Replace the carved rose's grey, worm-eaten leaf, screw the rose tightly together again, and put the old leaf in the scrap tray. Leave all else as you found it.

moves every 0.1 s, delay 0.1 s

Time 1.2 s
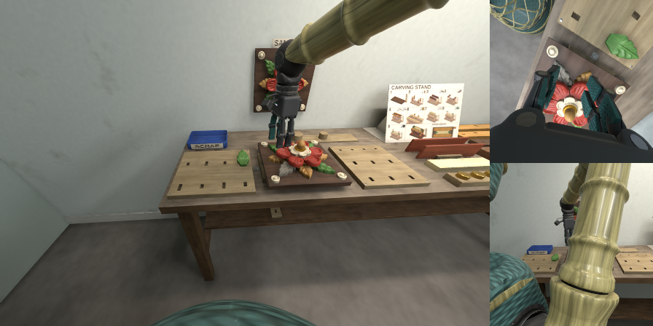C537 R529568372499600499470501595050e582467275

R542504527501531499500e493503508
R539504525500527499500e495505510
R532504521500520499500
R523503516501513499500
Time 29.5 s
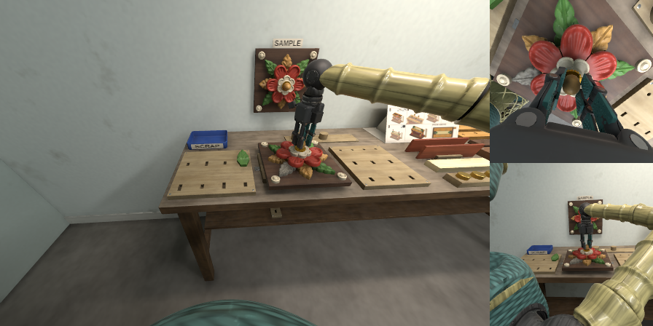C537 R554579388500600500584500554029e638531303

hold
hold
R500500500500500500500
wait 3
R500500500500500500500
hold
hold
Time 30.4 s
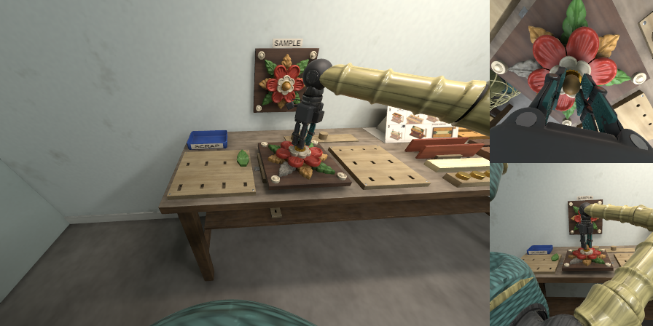C537 R553579388500600500578500563029e639533303

hold
R500500500500501500511
R501500500500505500500
R501501500500512500500
R500501500500528500500e498493498
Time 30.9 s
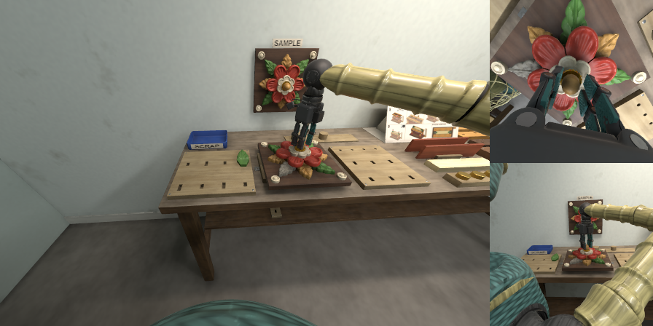C537 R554579388500600500580500561040e639532303

R499500500500543500500
R499499500500550500500e495485496
R500499499500551500500
R500500500500552500500e495485495
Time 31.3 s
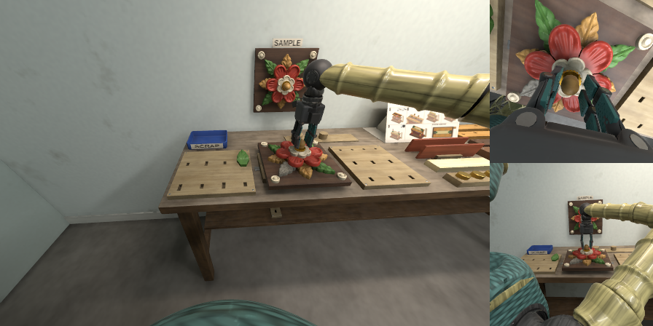C537 R554579388500600500600500508040e637528302

R500499500500553500500
R499499500500554500500e494483495
R499499500500554500500
R500500500500554500500e493483494
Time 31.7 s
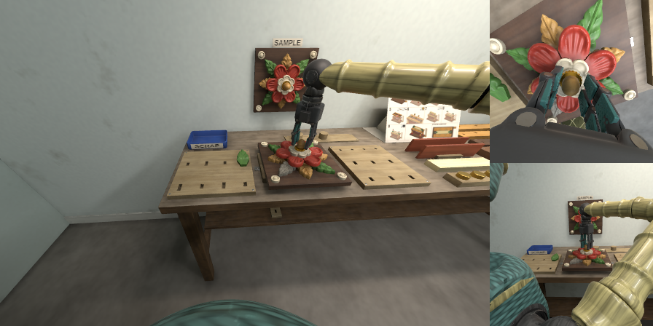C537 R554579388500600500575500434040e635520299

R500499500500554500500
R499499499500553500500e490481494
R499499500500553500500
R499500500500554500500e489480493
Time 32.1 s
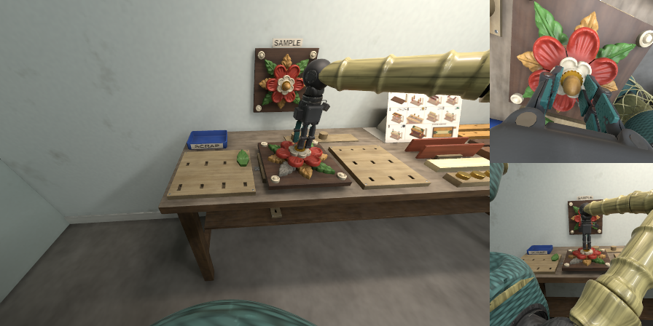C537 R554579388500600500504500400040e631512297

R500499500500554500500
R499499500500554500500e486479493
R499499500501554500500
R500500500500553499500e483478493
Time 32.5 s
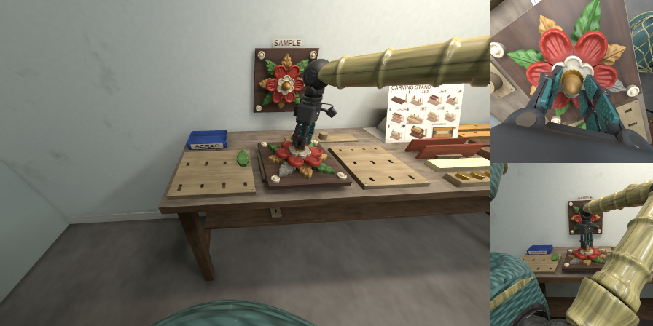C537 R554579388500600500438500422040e625503294

R500499499500553500500
R499499500500554500500e479478492
R499499499500554500500
R499499500500554500500e475477493
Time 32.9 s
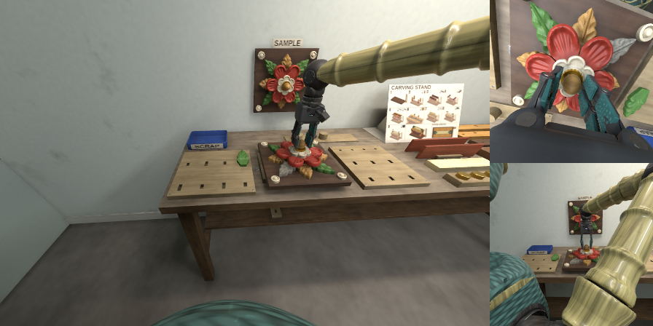C537 R554579388500600500400500502040e617493290

R499499500500552500500
R500500500500535500500
R500500500500514500500
hold
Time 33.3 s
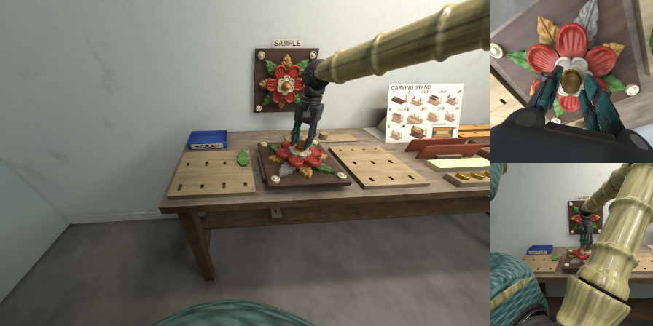C537 R554579388500600500423500564040e606484288

hold
hold
hold
R500499500500496500478e504503501
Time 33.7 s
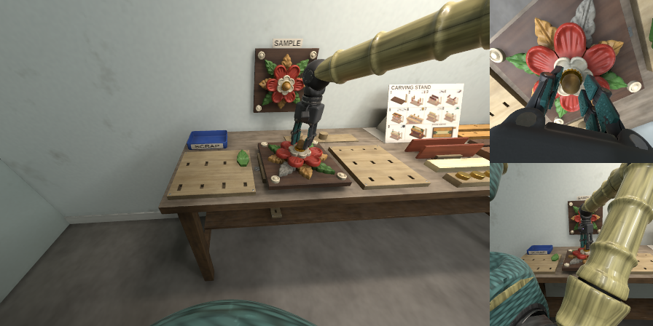C537 R554579388500600500427500568040e606484287

R500499500500489500500e508506501
R500500500500472500500e516513504
R500501500500455500500
R500501500500448500500e526523508
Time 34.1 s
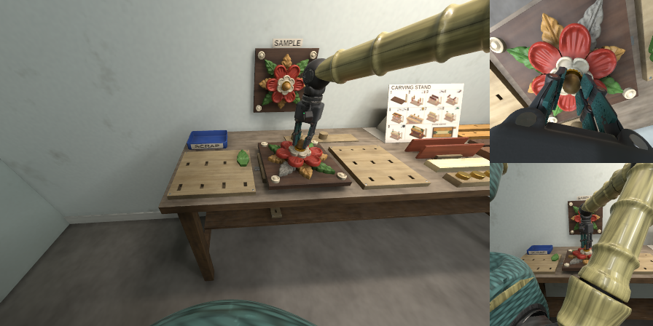C537 R554579388500600500419500558028e610487288

R500501500500446500500
R500501501500445500500e524525508
R500501501500446500500
R500501501500446501500e521525508
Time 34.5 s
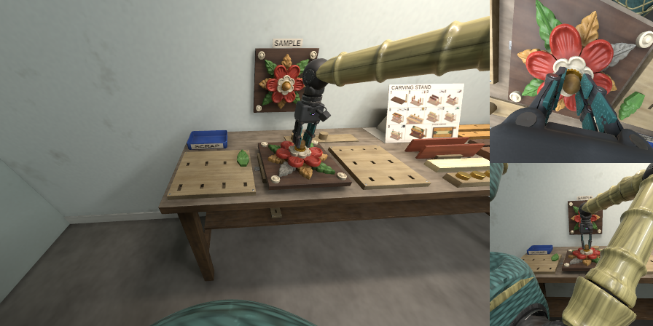C537 R554579388500600500401500484028e620496292

R501501501500445500500
R501501501500445500500e518525507
R501501501500446500500
R501501501500446501500e514523507
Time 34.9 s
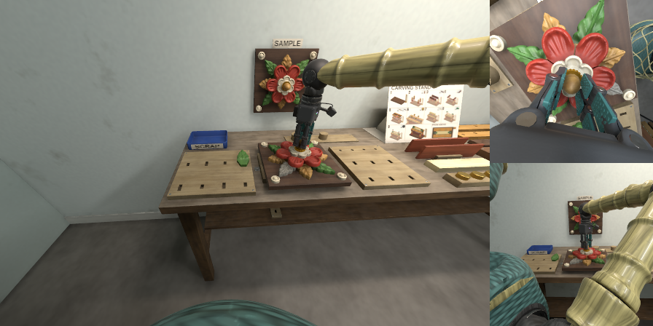C537 R554579388500600500444500417028e627506295

R501501501500446500500
R501501501500446500500e511522507
R501501501500446500500
R501501501500445500500e509521507
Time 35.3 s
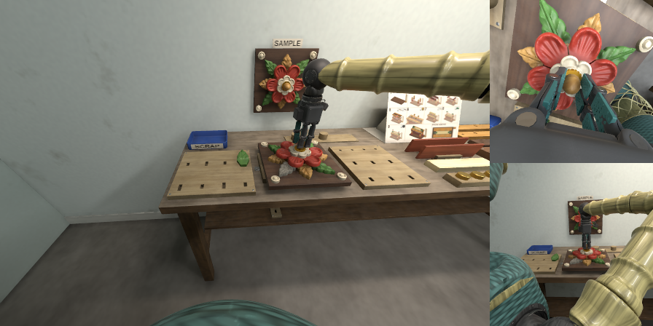C537 R554578388500600500531500405028e633515298

R501501501500445500500
R501501501500446500500e508520506
R501501501500446500500
R501501501500447500500e506518506
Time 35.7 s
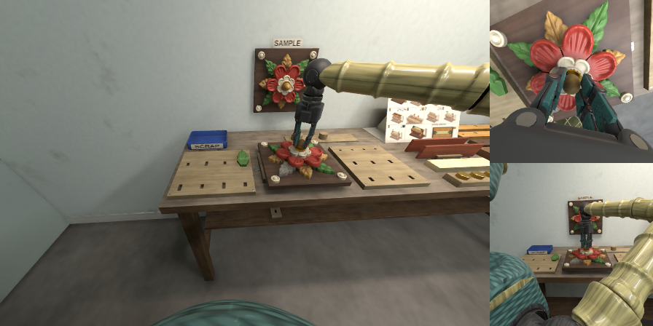C537 R554578388500600500591500458028e636523300

R501501501500448500500
R501501501500449500500e504516505
R501501501500450499500
R501500501500466499500e502511504
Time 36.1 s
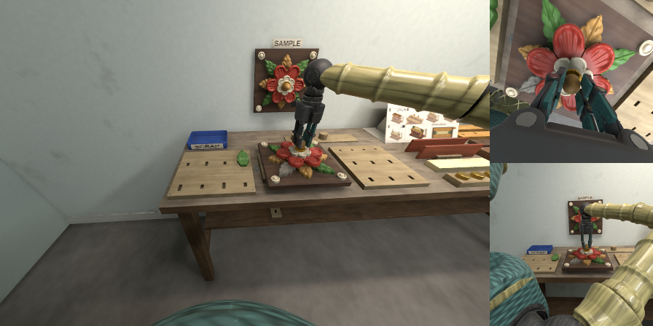C537 R554578388499600500594501535028e638530303

R501498501500486500500
R501496501
R501495501
hold
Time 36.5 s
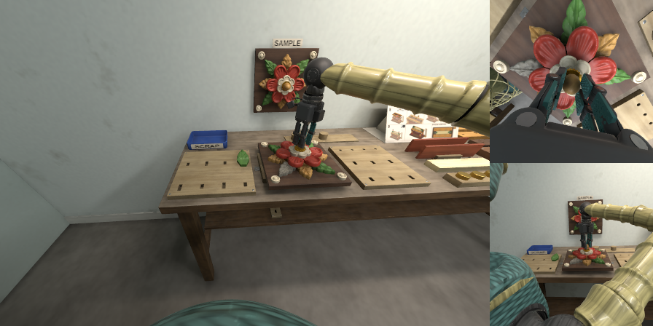C537 R554578388499600500578501562028e639533303

hold
hold
R503493501500502499500
R507487503500503499500
R517488506501507499500
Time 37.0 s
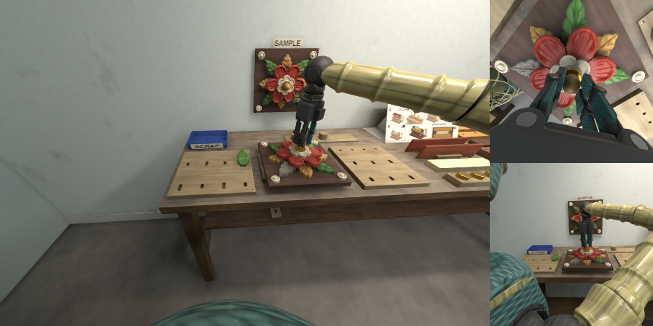C537 R554577388499600499578501562028e638532303

R527494510501513500500
R539501515500522500500e510503492
R548507519500529500500e511506492
R552511520500534500500e511505491
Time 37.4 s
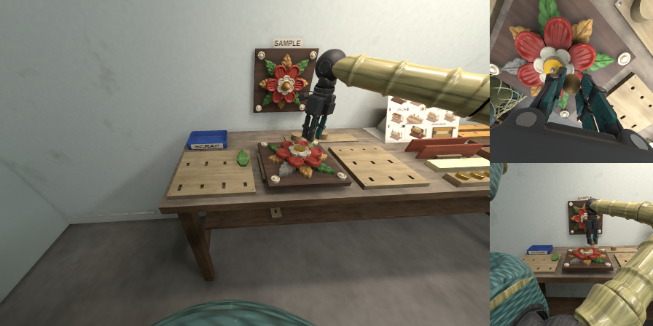C537 R566573393500600500590500544028e641531300

R553510520500537499500e509504492
R553510520500538499500e507503494
R552511520501539499500e506503496
R553510520501538498500e504504498
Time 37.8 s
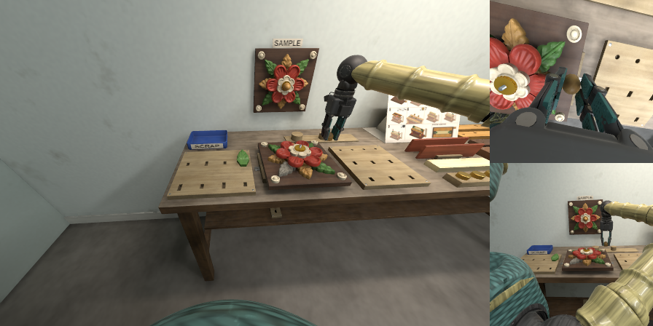C537 R585577401499600499600501499028e645533297

R552510520501536498500e502505500
R548512519501531499500
R543514516501525499500
R533518512501518499500
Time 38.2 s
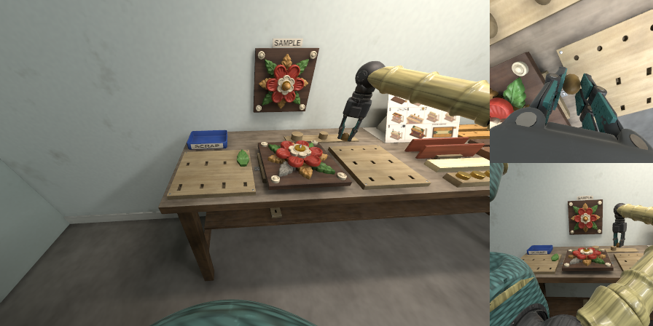C537 R610582411500600500582500443028e646536297

R522523509500511499500
R511529505500505499500e504515503
R504531502e506516501
R501526500e505512500
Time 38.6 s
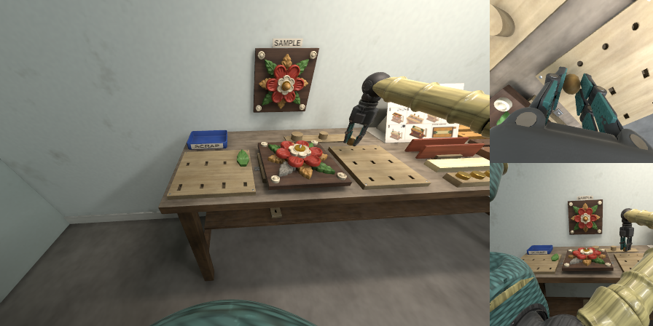C537 R621590416500600500570500429028e647540299

R499517500
R498508500
hold
hold
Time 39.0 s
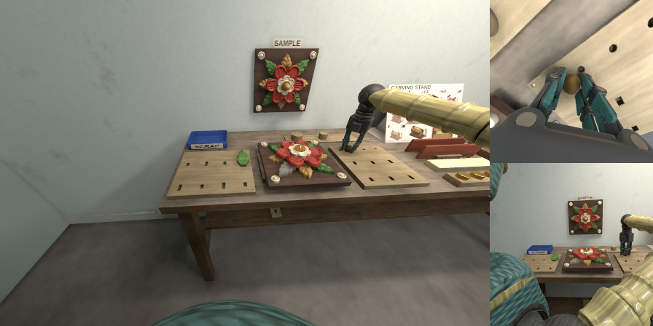C537 R622600416501600500570500428028e648544299

R500500500
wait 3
R499500500500500500540
R499500500500500500540
R499500500500500500540
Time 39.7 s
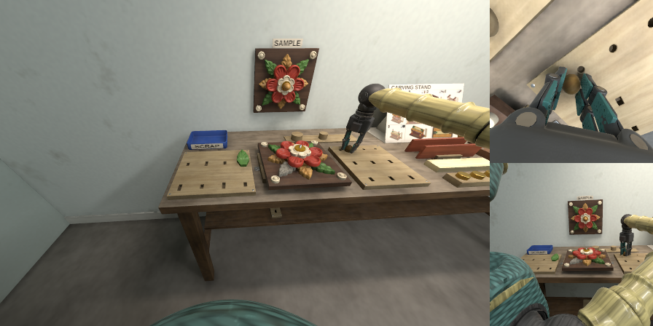C537 R622600416501600500570500428034e648543299

R499499500500500500540
R500499500500500500529
hold
hold
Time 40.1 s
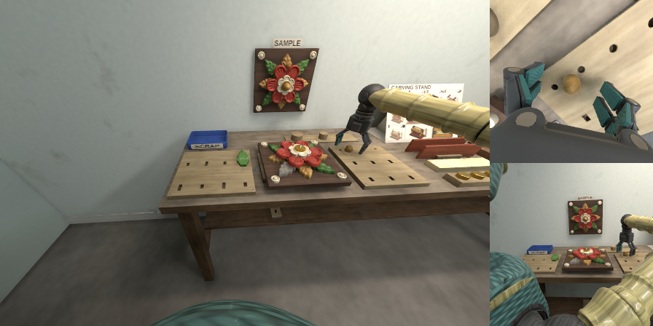C537 R622600416501600500570500428096e648543299

R499500500
R499497500
R499489500
R498479499
R495471498500501500500
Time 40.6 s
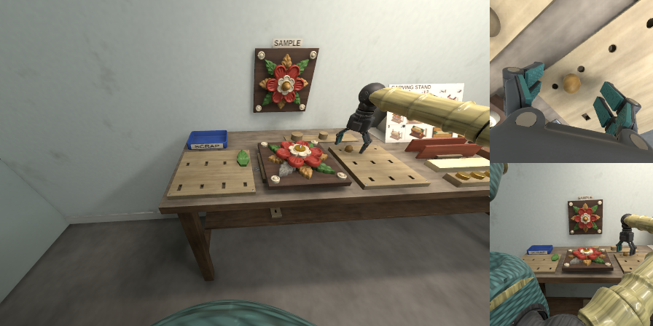C537 R621598416500600500570500428096e648543299

R489469496e497489498
R479473492500501500500
R468478488500502500500
R456482484500503500500
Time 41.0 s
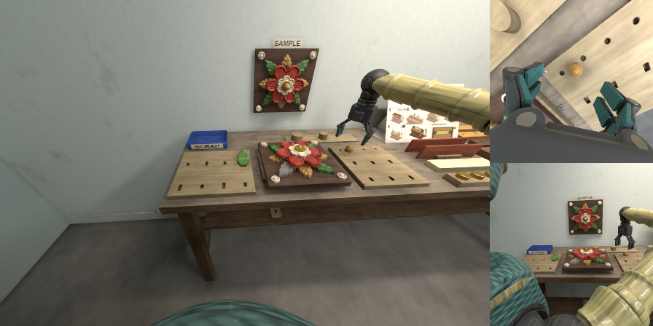C537 R617586414500600500569500427096e646537298

R447485480500503500500e496486496
R444486479500503500500e495487498
R443486478500504501500e493486500
R441485478500504501500e490484501
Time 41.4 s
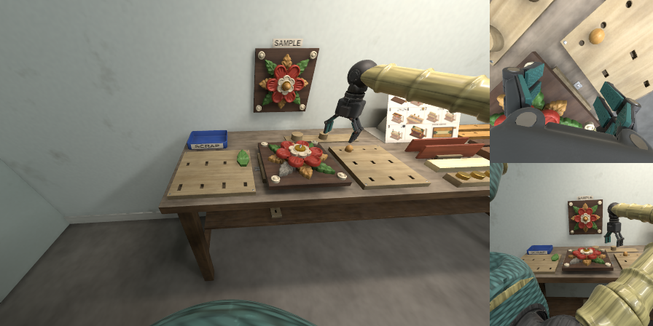C537 R596580405501600501565500424096e645530296

R440485478499504501500e487484504
R442485478499504501500e485483505
R446489480499504501500e485485505
R454494483e486489506
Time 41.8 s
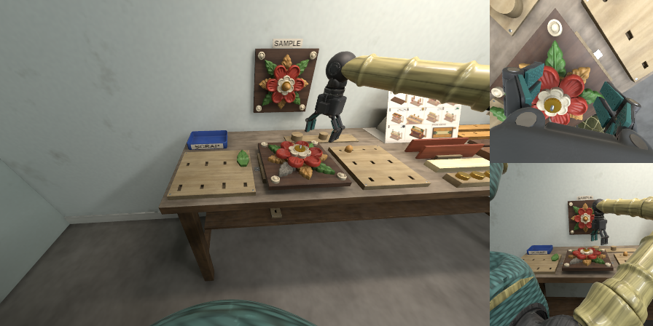C537 R571574395501600501560500420096e640523296

R464503487500502501500e491495506
R476515491e496502506
R486523494e499507505
R494525498e501509505
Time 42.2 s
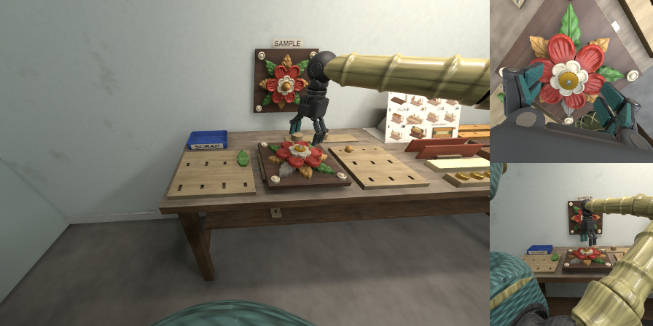C537 R555575389501600501558500418096e635520299

R498520500e502508504
R500509500e502505502
hold
hold
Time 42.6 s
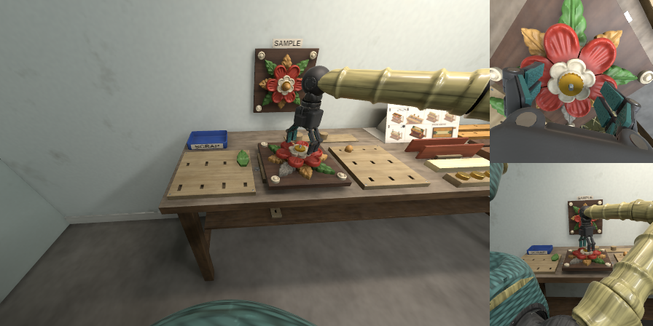C537 R554583388500600500558500418096e636523300

R500500500
R499504500
R498511500500499500500
R498514499
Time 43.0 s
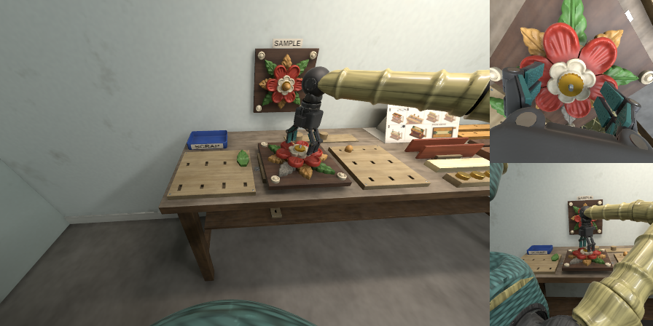C537 R554584388500600500558500418096e636524300

R499509499
hold
hold
hold
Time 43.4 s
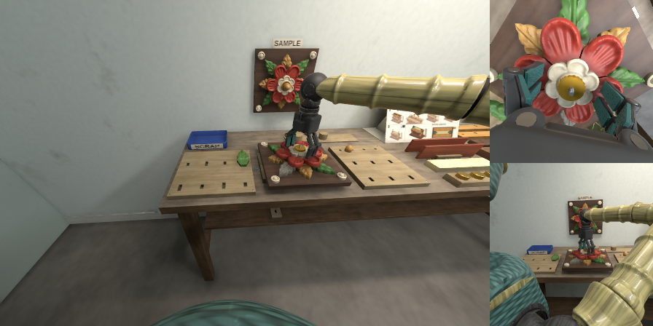C537 R553588388500600500558500419096e636525301

R500500500500500500472
hold
hold
hold
hold
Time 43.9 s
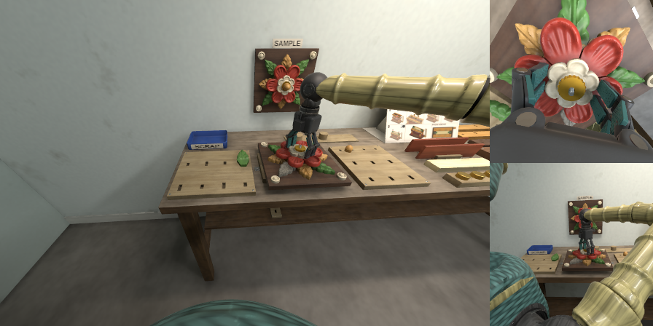C537 R553587388500600500558500419085e636525301

R499495500
R500487501
R500477500e497493498
R502470501e497491497
R510472502e500492495
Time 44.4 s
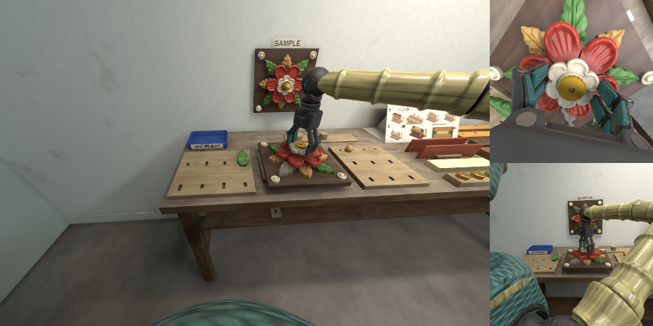C537 R554584388500600500558500419085e636523300

R520477504
R533489507
R544499510e515508490
R550506512e517513491
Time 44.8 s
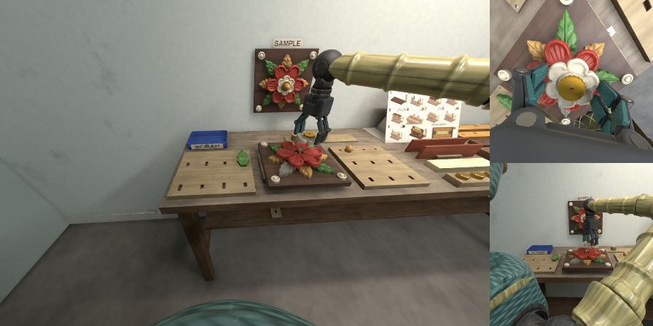C537 R560573389500600501558501419085e638521297

R554508513e517513490
R555509512500500499500e516512490
R555509512e514512492
R556509513500500499500e513512493
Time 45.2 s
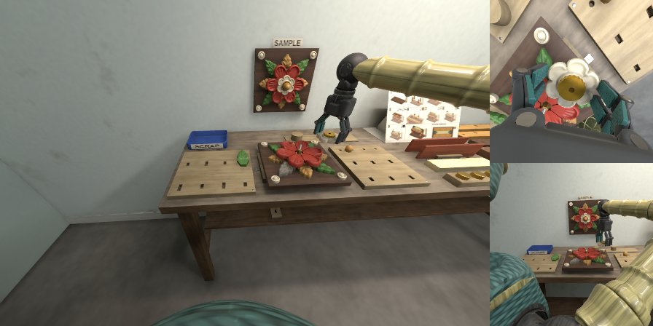C537 R582575395499600500558501419085e645526292

R555509513e511512494
R555508512e510512495
R555508512e508511497
R555509513e506511499
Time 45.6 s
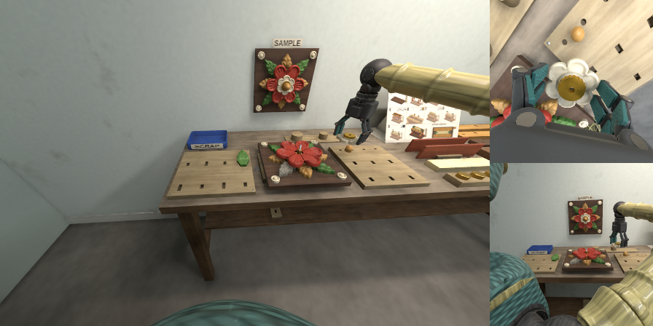C537 R609579402499600500559500419085e651532290

R555509513500500499500e504511501
R554509512e503511503
R551510511e502511504
R542516510
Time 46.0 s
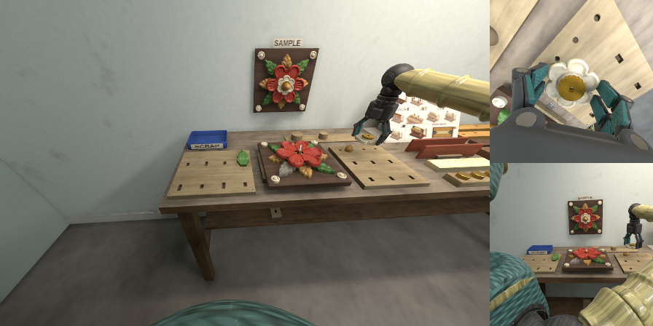C537 R633584408499600499559500419085e653537290

R533523508
R519529505
R507531502
R500527501e505514500
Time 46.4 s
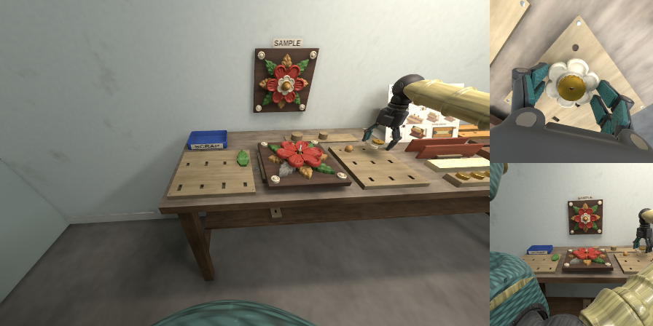C537 R648593412499600500559500419085e653542292

R499520500
R499510500
hold
R499500500
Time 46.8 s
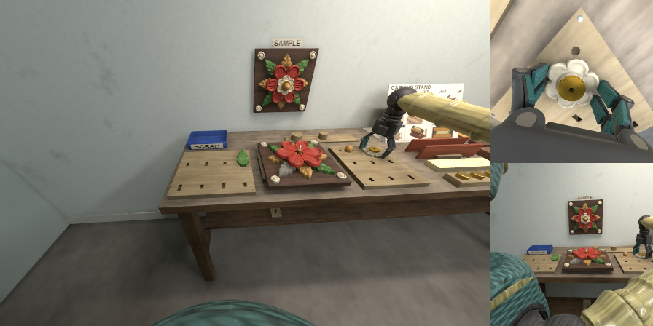C537 R648602412500600500559500419085e655547291

hold
R500501500500500500511
hold
hold
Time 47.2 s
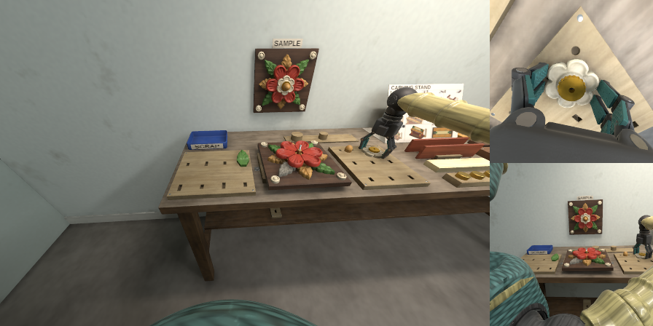C537 R648602412500600501559501419091e655547292

R499499500
R499498500
R499491500
R499482500
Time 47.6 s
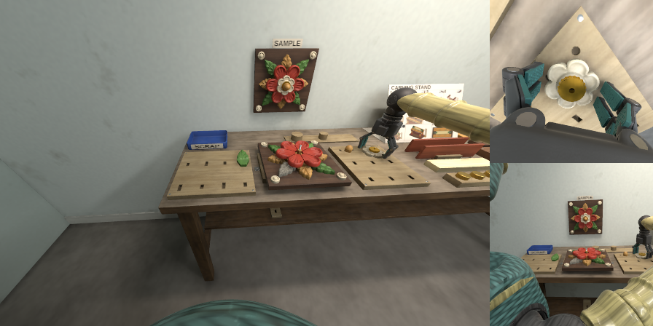C537 R648602412500600500559500419096e655547292

R496471499
R492465499500501500500e494485502
R480467497500502500500e495485499
R466475494499503500500e496487497
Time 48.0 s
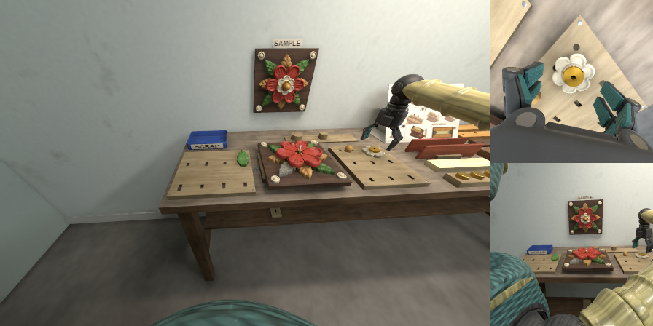C537 R646589411500600501558501418096e653542292

R453482491500504499500e497486497
R444488489500506500500e497487497
R440490488500507500500e496487498
R438491488500508501500e493487501
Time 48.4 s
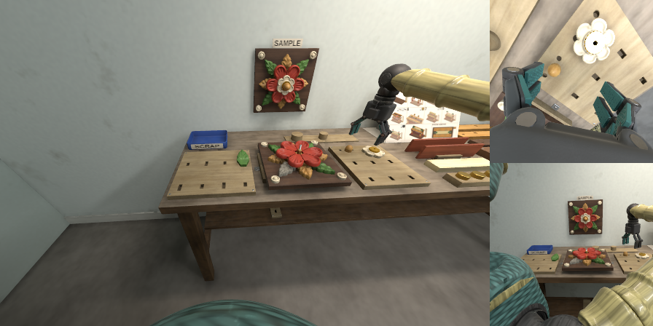C537 R625582407501600501552500414096e652535290

R437491488500509501500e491487503
R437491487499509501500e488487507
R437491488499509501500e486485508
R437491488500509501500e484485509
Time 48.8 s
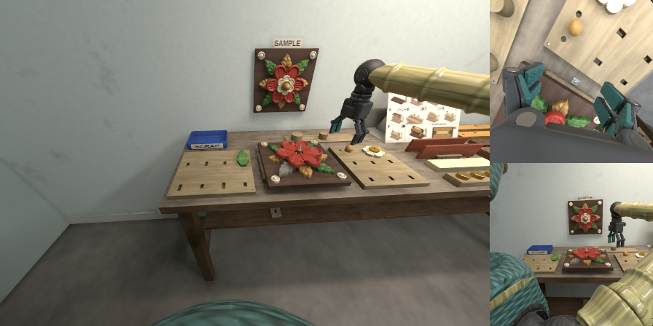C537 R598579401501600500540500408096e648529291

R437491488500509501500e482485510
R437491488500509501500e480485512
R437491488500509501500e478484513
R437492487500509501500e476484513
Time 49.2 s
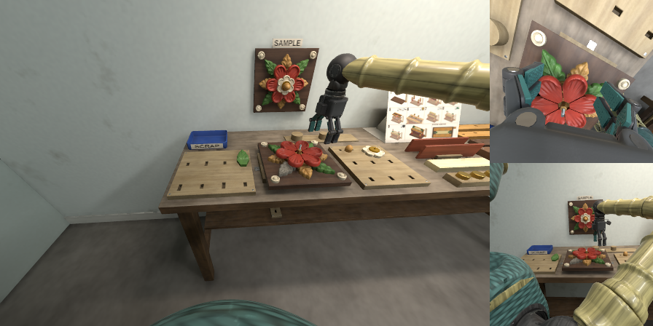C537 R575576395501600500528500404096e640522295

R438491487500508501500e473483514
R438491488500507501500e472484514
R443495489500506501500e473487514
R450501490499505501500e476491513
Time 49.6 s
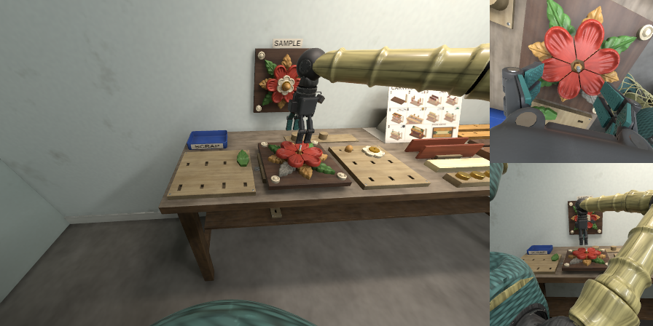C537 R545572389500600501515500401096e629515301

R464511493500503501500e483497512
R478522496500502500500e491504510
R490526498e498509508
R497523499
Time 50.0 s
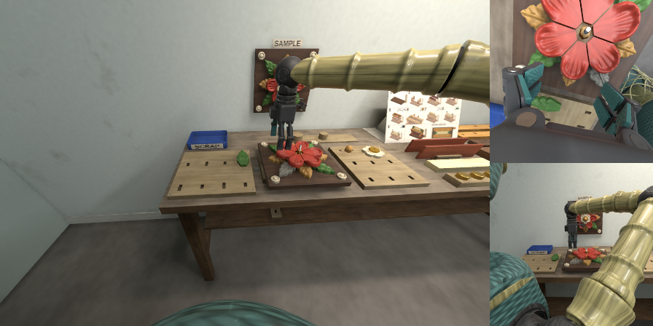C537 R531579386501600500510500401096e621513306

R499514500
hold
hold
hold
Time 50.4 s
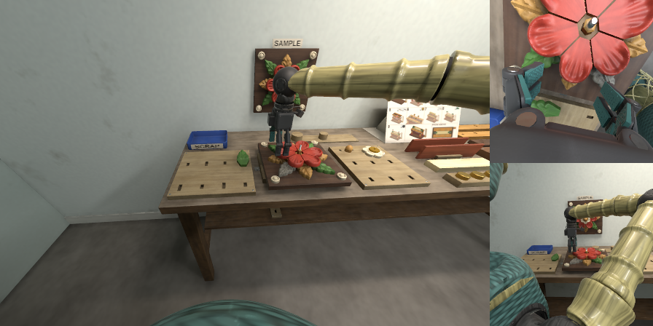C537 R531584386501600500510500401096e621515307

R500500499500500500473
hold
R500500500
hold
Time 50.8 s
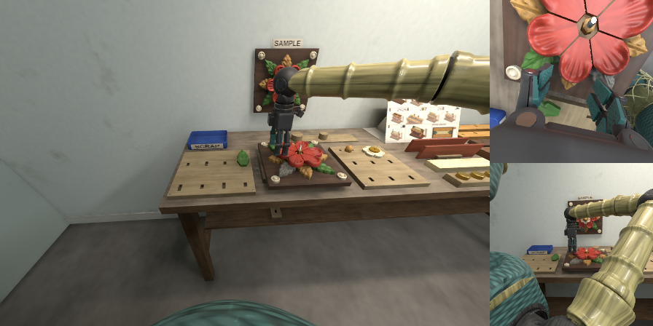C537 R531584385500600500510500401069e621515307

hold
R500505500
R501512501
R501515501500500501500
R500513500
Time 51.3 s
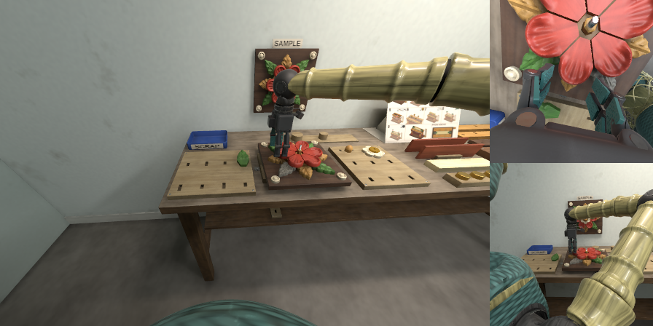C537 R531585386500600500510500401069e621516308

R500507500
R500502500
hold
hold
